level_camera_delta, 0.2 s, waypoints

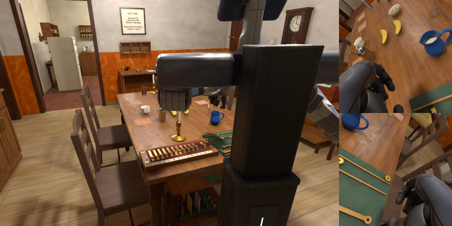R 665 443 1084, 0 100 0, -22 0 98, 13, tips 17 27 106, 18 67 108, 7 43 74, -10 40 66, -22 39 59. L 295 404 1106, 0 100 -2, 46 -1 -89, 14, tips 18 -26 107, 17 -67 108, 7 -44 74, -10 -40 66, -21 -39 59. Base. Camera 1375, -1 36 93, 100 1 0

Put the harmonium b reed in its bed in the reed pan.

R499499500500500500501t500499500i500501499m500500500r500500500l501500499 L508500495502498500499t500500500i501500500m500500499r500500500l500500500 B500500500
